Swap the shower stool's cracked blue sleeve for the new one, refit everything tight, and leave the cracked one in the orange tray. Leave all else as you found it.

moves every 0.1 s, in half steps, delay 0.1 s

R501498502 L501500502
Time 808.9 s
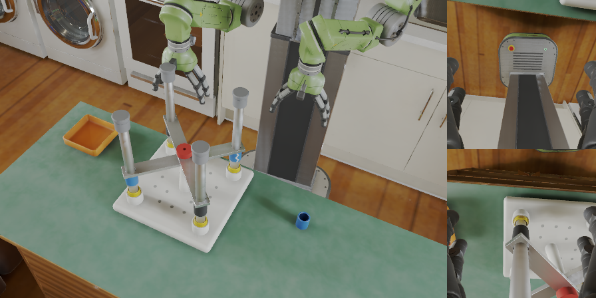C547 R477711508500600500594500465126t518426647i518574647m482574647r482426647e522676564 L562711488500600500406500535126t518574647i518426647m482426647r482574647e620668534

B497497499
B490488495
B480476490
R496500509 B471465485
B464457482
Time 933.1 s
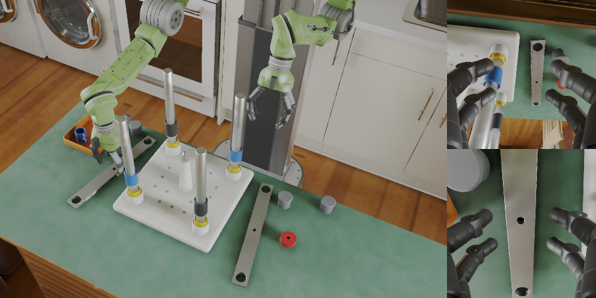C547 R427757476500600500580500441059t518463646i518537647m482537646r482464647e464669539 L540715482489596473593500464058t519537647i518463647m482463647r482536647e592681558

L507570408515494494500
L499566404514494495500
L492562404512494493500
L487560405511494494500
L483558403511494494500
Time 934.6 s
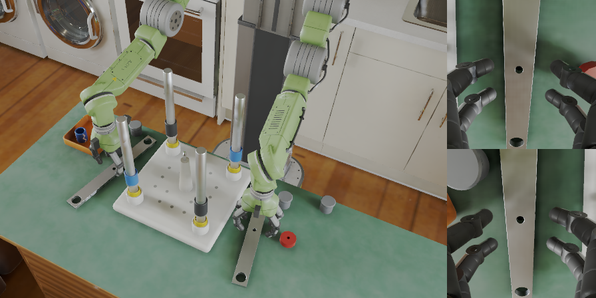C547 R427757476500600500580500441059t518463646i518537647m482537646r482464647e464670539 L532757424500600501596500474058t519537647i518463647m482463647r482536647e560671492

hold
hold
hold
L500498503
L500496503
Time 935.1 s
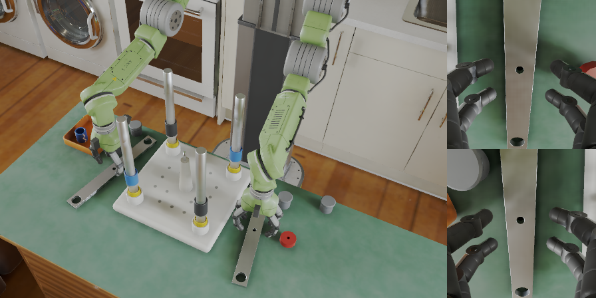C547 R427757476500600500580500441059t518463646i518537647m482537646r482464647e464669539 L532757424500600500596500474058t519537647i518463647m482463647r482536647e560671493

hold
hold
hold
R501512504t500503500i500497500m500497500r500503500 L501512504t500497500i500503500m500503500r500497500
R502526506498502501500t500505500i500495500m500495500r500505500 L500526507t500495500i500505500m500505500r500495500
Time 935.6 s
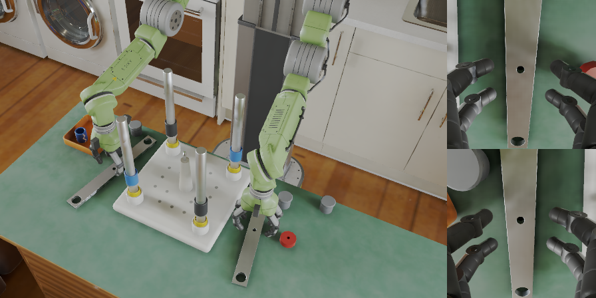C547 R427758476500600500580500441058t518463646i518537647m482537646r482464647e464669539 L532758424500600500596500474057t519537647i518463647m482463647r482536647e560671492

R502530506t500505500i500495500r500505500 L500530507t500495500i500505500
R504524505t500505500i500495500m500495500r500506500 L501524504t500494500i500505500m500506500r500495500
R500516503t500505500i500495500m500495500r500506500 L501516502t500494500i500505500m500506500r500495500
R502510503t500505500i500495500m500495500r500506500 L502510503t500494500i500505500m500506500r500495500
R502502503500500500500t500505500i500495500m500495500r500506500 L502504503t500494500i500505500m500506500r500495500
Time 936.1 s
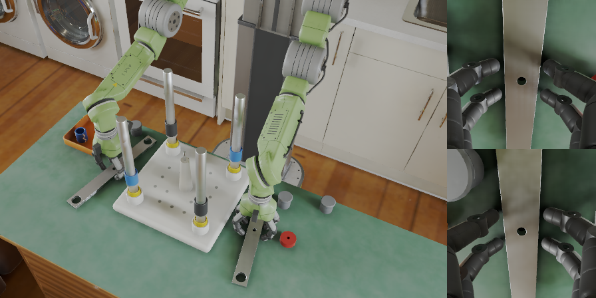C547 R426763476500600500580500440044t518470647i518530647m482530646r482471647e463669538 L532763424500600500596500474043t519529647i518470647m482470647r482529647e559670491

Rt500505500i500495500m500495500r500506500 Lt500494500i500505500m500506500r500495500
Rt500505500i500495500m500495500r500506500 Lt500499499i500505500r500495500
Rt500502500i500495500m500495500r500506500 Li500501500m500506499r500495500
Ri500498499m500498499r500503499 Lt500497499i500502499m500503499r500499499
R502504503t500508497i500488496m500488496r500512496 Lt500489498i500512497m500512497r500489497
Rt500515495i500479493m500479493r500522492 Lt500482495i500522493m500522493r500480493
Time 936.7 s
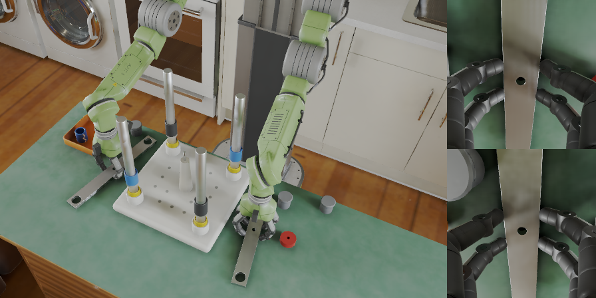C547 R427763476499600500580500440035t518475647i518526647m482526647r482475647e463669537 L532764424500600500596500474035t519525647i518473647m482473647r482525647e559670490

Rt500519493i500473490m500473490r500528489 Lt500479492i500529489m500529489r500474489
Lr500475490
R502498503 L502498503t500481493
R502486503 L502486503i500528490
R502472503r500526490 L502472503
R502460503 L502460503
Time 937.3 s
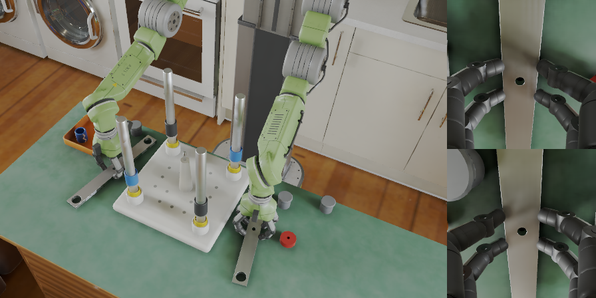C547 R427763476500600500580500440032t518477646i518525646m482525646r482477646e463669538 L532763424500600500597500474032t519522646i518474646m482474646r482522646e559670491

R504460505 L504458505
R502472503 L502470503
hold
hold
hold
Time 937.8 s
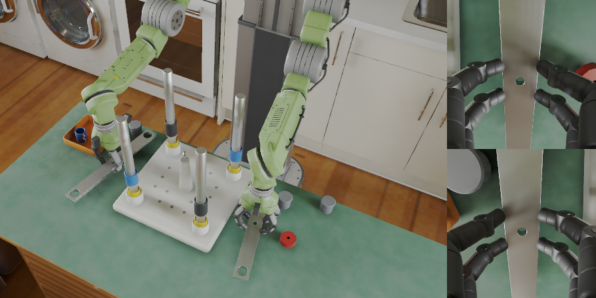C547 R427757477500600500580500440032t518477646i518525646m482525646r482477646e464670540 L532756425500600500596500474032t519522646i518474646m482474646r482522646e560672494

R501496502 L501480502500502500500
L502454503500506500500
L501422502500512500500
L500402500500518500500
L498388497500522500500
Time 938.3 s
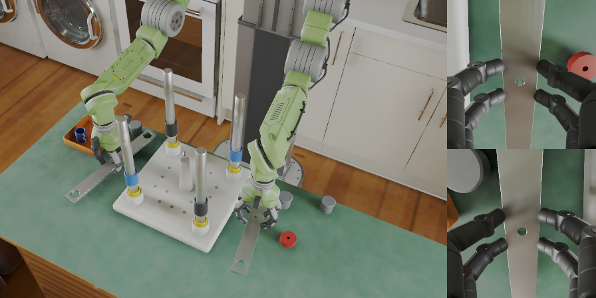C547 R427757476500600500580500440032t518477646i518525646m482525646r482477646e464670541 L532746424500600500595500468032t519522646i518474646m482474646r482522646e561672495

L497384492500524500500
L493382490500524500500
L492384489502522499500
L487384489502524499500
L484384492502524499500e484432472
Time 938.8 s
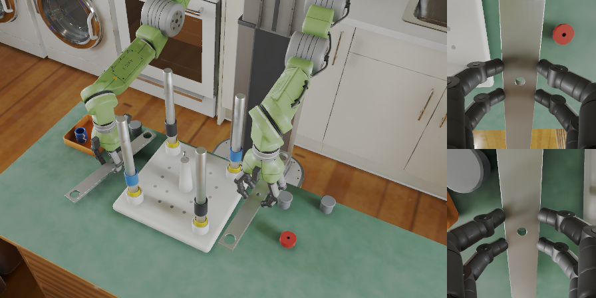C547 R427757476500600500580500440032t518477646i518525646m482525646r482477646e464670540 L530717422500600499587500450032t519522646i518474646m482474646r482522646e560665494

L479384495502524499500
L473382497500524500500
L465386503500524500500
L458390511502526499500
L448400524502526499500
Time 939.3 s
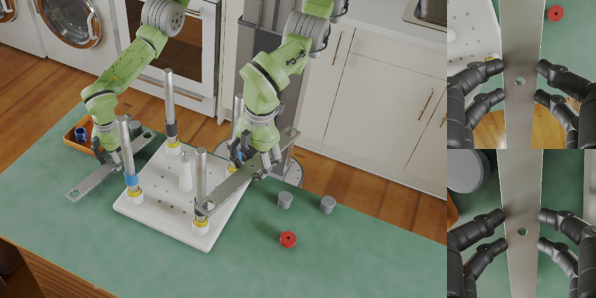C547 R427757476500600500580500440032t518477646i518525646m482525646r482477646e464670540 L522686421500600500572500431032t519522646i518474646m482474646r482522646e554645489

L438410533501524502500e466420505
L431426548501524502500e466432515
L425440560500524500500e464448522
L419460572500526500500
L420476576500526500500i500529489
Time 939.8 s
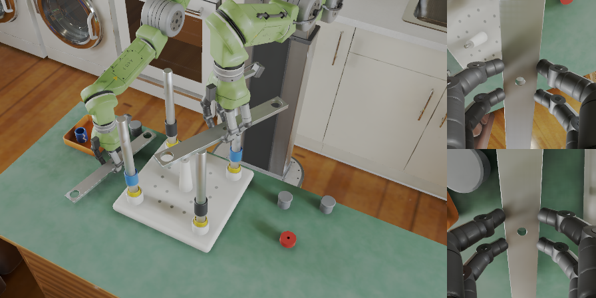C547 R427757476500600500580500440032t518477646i518525646m482525646r482477646e464670541 L506670431500600500557500418032t519522646i518474646m482474646r482522646e548631492

L422492582500526500500
L426504585500526500500
L433516581501524502500
L442524573501522502500
L462528550503516500500
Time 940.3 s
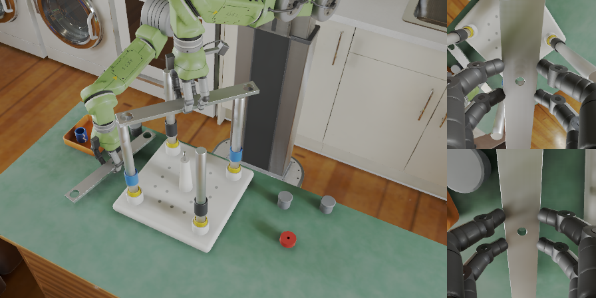C547 R427757476500600500580500440032t518477646i518525646m482525646r482477646e464670540 L486671452500600500537500407032t519522646i518474646m482474646r482522646e539631503

L485524526500510500500
L499514508
L502502503501500502500
L504496502
hold
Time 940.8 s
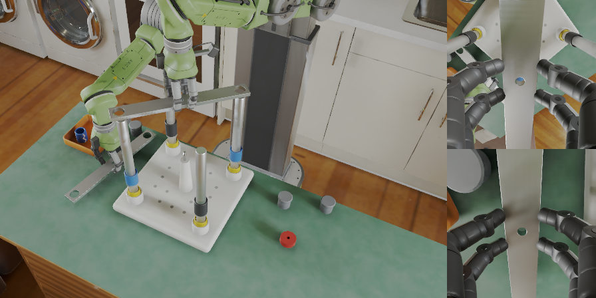C547 R427757476500600500580500440032t518477646i518525646m482525646r482477646e464670540 L482675456500600500531500405032t519522646i518474646m482474646r482522646e537635506

hold
L504498502
hold
R504494502
hold
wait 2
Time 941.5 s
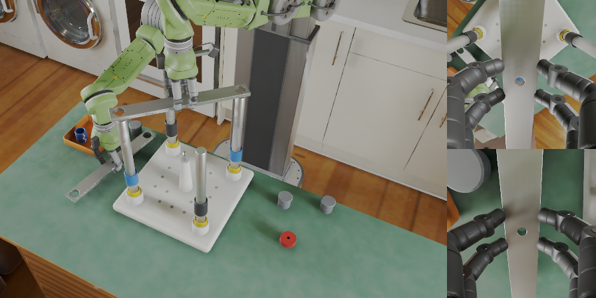C547 R427756476500600500580500440032t518477646i518525646m482525646r482477646e465670541 L482675456500600500532500405032t519522646i518474646m482474646r482522646e537635506

L505502504
R502498503 L505508504
L505514504
R502496503 L504518502
L504520502
L504520502498500501500
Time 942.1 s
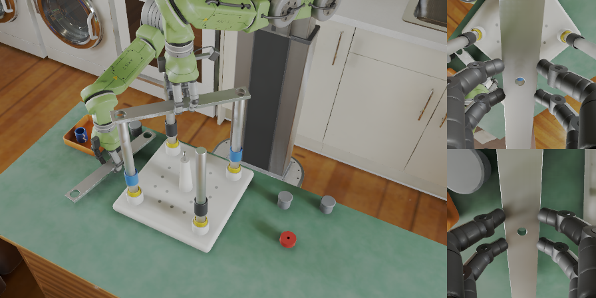C547 R427756477500600500580500440032t518477646i518525646m482525646r482477646e465671541 L482679456500600500532500405032t519522646i518474646m482474646r482522646e538639506

hold
hold
hold
L502498503
L502502503
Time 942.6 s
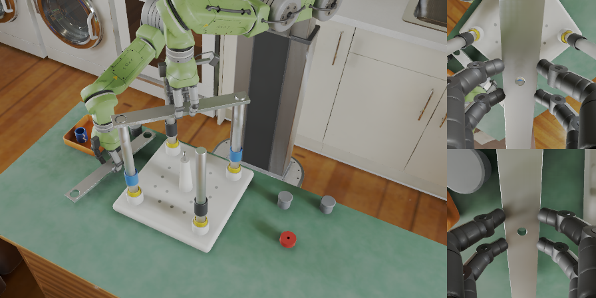C547 R427756477500600500580500440032t518477646i518525646m482525646r482477646e465671541 L482681457500600500532500405032t519522646i518474646m482474646r482522646e538640506

L503516500
L503536500
L504562502
L505584504502498499500
L507592502
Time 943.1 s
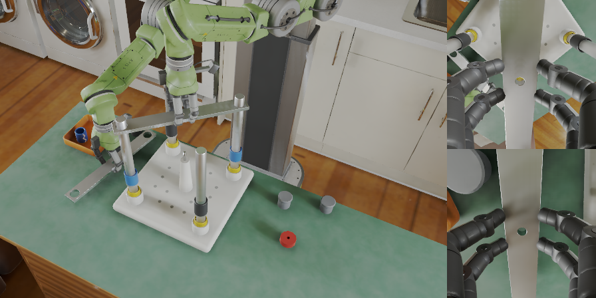C547 R427756477500600500580500440032t518477646i518525646m482525646r482477646e465671541 L482689456500600500532500405032t519522646i518474646m482474646r482522646e538646506

L506592501e506544505
L504592502
L505588504
L504568502
L504552502
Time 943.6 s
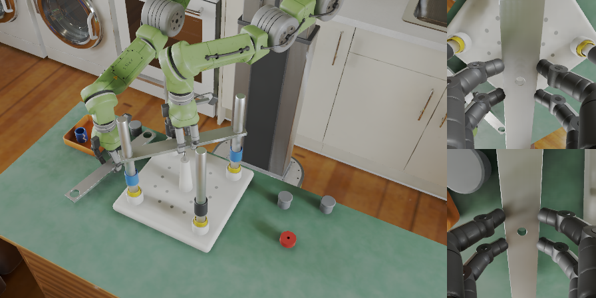C547 R427756477500600500580500440032t518477646i518525646m482525646r482477646e465671541 L483715457501600501532501405032t519522646i518474646m482474646r482522646e540659508

L501538502
L502536503
L503530500
L504526502
L504514502
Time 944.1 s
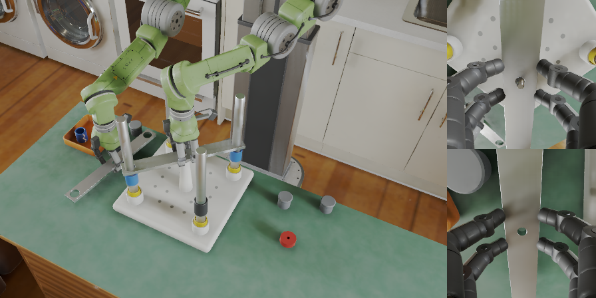C547 R427756477500600500580500440032t518477646i518525646m482525646r482477646e465671541 L482725456501600501532500405032t519522646i518474646m482474646r482522646e540663508

hold
hold
R504476502500498500500 L504496502499500498500t499484494i500526490m500525491r500478492
R503452500500494500500 Lt500493498i500512497m500512497r500490497
R502422499500488500500 L501496502t501500500i500500501m500500501r500500501
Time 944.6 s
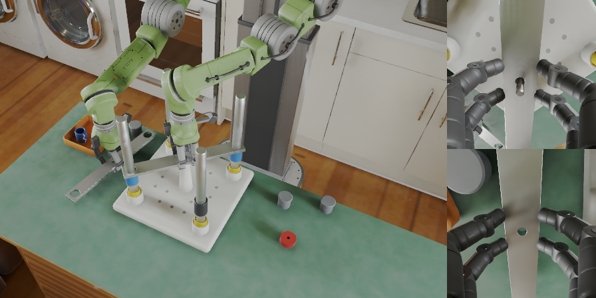C547 R427755477500600500580500440032t518477646i518525646m482525646r482477646e465671541 L483727457501600500533500405032t519522646i518474646m482474646r482522646e540663508

R502398496500482500500 L501494502t500501500i500499500m500499500r500501500
R503384490501478502500 Lt500501500i500498500m500498500r500501500
R504380485501476502500 L504490502t500502499i500498499m500498499r500501499
R506382481500474500500 L504476502t500503499i500497499m500497499r500503499
R508380477500474500500 L506462501t500510500i500491500m500491500r500510500
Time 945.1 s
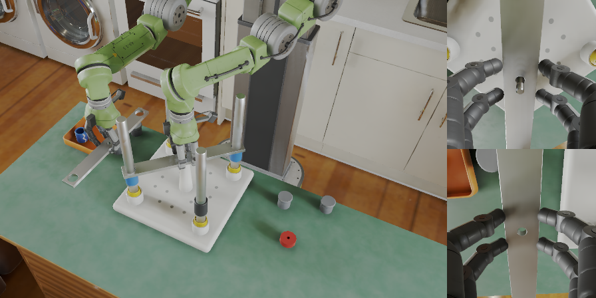C547 R427728474499600500589500455032t518477646i518525646m482525646r482477646e466664542 L482725457501600500532500405038t519526646i518472647m482472647r482525646e540662508

R510382473502476499500e492434469 L512452493498494501500t500511500i500491500m500491500r500511500
R513382471502476499500e491426464 L527452485500488500500i500494500m500494500
R516384468500476500500 L553458468500482500500r500505500
R521384465500474500500 L579466452500476500500
R527388463500476500500 L595482443500472500500
